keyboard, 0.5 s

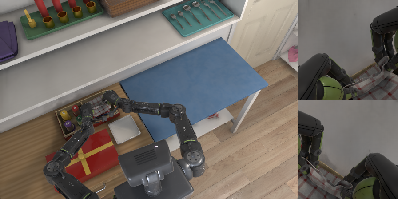R -335 1312 840, -50 83 25, -56 -53 63, 0, tips 14 38 124, 22 50 125, 4 49 125, -12 47 122, -28 90 109. L -409 1315 790, -2 83 55, 34 52 -78, 0, tips 15 -38 126, 22 -52 126, 4 -52 126, -12 -47 121, -27 -49 110. Base. Camera 2206, -3 84 54, 100 4 0

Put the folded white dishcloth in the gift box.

R> d2 r1 s2 z30 thumb -1 -29 5 index 1 30 4 middle 0 22 2 ring -1 22 0 little 0 -17 0 L> d2 s2 z28 thumb -1 37 5 index 1 -29 4 middle -1 -23 2 ring 0 -21 0 little -1 -20 0
